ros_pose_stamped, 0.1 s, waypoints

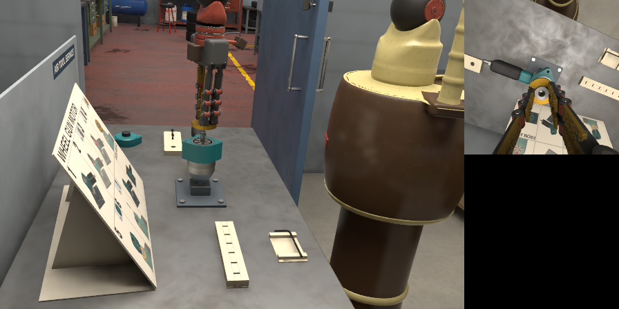R 521 224 213, 1 -1 -100, -63 77 -1, 28. Base. Camera 364 1201 527, 8 -92 -39, -99 -12 8
pose: {position: {x: 0.5208, y: 0.2242, z: 0.2134}, orientation: {x: -0.337, y: 0.942, z: -0.004, w: 0.004}}
gripper: {position: 0.0282}
base: {forward: 0.0000, left: 0.0000, turn_left: 0.000}

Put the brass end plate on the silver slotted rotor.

pose: {position: {x: 0.5215, y: 0.2263, z: 0.2073}, orientation: {x: -0.337, y: 0.941, z: -0.001, w: 0.004}}
gripper: {position: 0.0150}
base: {forward: 0.0006, left: 0.0005, turn_left: 0.000}
